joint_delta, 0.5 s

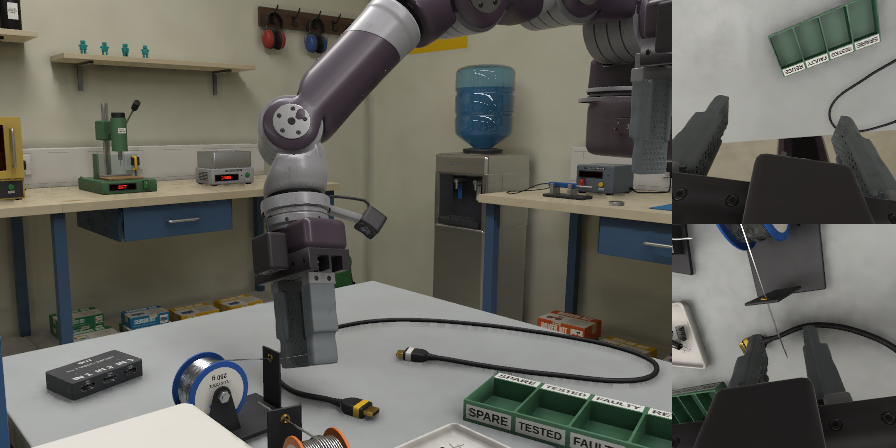R joints -8 79 7 47 31 45 -31, 609 -34 894, 5 38 -93, 29 -89 -34, 34. L joints -1 11 21 118 0 30 1, 371 183 1082, 0 0 -100, 0 -100 0, 94. Torso joints 829. Camera 809 515 1110, -38 -91 -15, -92 38 0

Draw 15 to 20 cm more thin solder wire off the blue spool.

R500500500500500500500466 L500500500500500500500500
